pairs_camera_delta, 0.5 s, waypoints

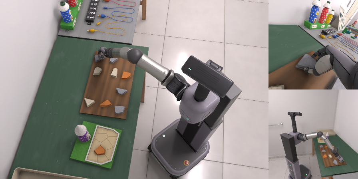R -251 -236 1996, -48 50 72, -24 -87 44, 22, tips 13 14 104, 13 62 105, 5 37 61, -8 34 54. Base. Camera 2614, -1 -45 -89

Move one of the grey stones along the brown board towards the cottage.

position x=+2 y=-5 z=-20 rotation rx=-0.1 ry=+0.5 rz=+0.9 grip=-16 thumb thumb_x=+0 thumb_y=+10 thumb_z=-1 index index_x=+1 index_y=-8 index_z=-1 middle middle_x=+0 middle_y=+0 middle_z=-6 ring ring_x=+0 ring_y=+0 ring_z=-3 | base forward=+0 left=+0 turn_left=+0.0
